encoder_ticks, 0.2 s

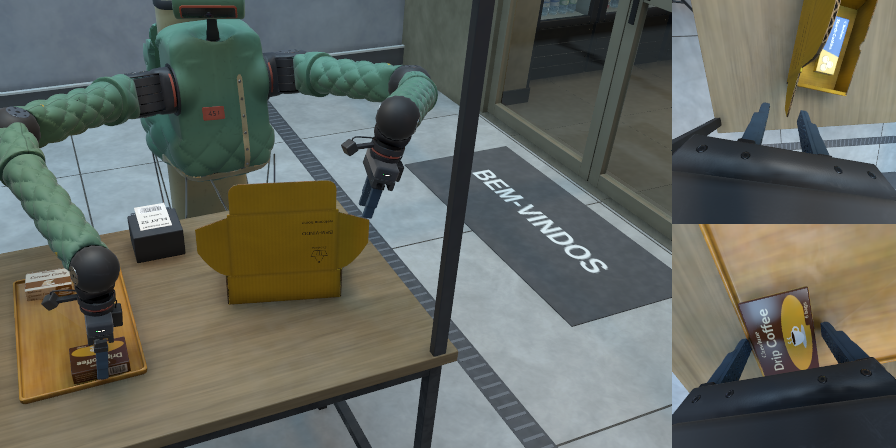R joints 110 45 -123 64 105 -81 110, 955 -548 32, -1 -10 -99, -100 9 0, 98. L joints 103 17 -84 56 109 -98 -67, 978 34 248, -7 -25 -96, -95 33 -2, 40. Torso joints 458. Base. Camera 2113 -613 1036, -75 38 -54, 44 90 2
3300,2561,647,2781,3242,1123,3295,98,3221,2245,1087,2681,3288,938,1285,40,458,0,0,2048

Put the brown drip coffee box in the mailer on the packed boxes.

3299,2562,647,2780,3242,1123,3294,77,3221,2244,1086,2679,3288,938,1285,40,458,0,0,2048
